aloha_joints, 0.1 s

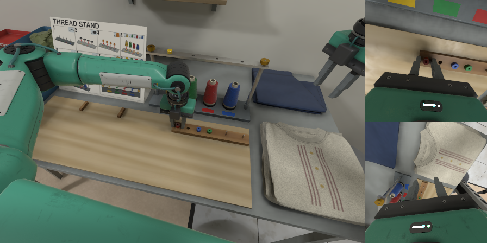R joints 116 48 -102 101 108 -93 110, 573 -240 256, 0 0 -100, -85 -52 0, 42. L joints 88 39 -97 112 -96 84 -104, 520 152 35, 0 1 -100, 4 -100 -1, 28. Torso joints 550. Base. Head 15 50. Camera 130 37 538, 62 15 -77, 25 -97 1
[1.529, 0.673, -1.694, 1.955, -1.667, 1.463, -1.808, 0.26, 2.017, 0.841, -1.776, 1.765, 1.893, -1.631, 1.929, 0.38, 0.550, 0.000, 0.000, 0.000, 0.257, 0.868]

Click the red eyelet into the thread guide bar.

[1.529, 0.673, -1.694, 1.955, -1.666, 1.463, -1.808, 0.00, 2.017, 0.841, -1.776, 1.765, 1.893, -1.631, 1.928, 0.38, 0.550, 0.000, 0.000, 0.000, 0.255, 0.866]
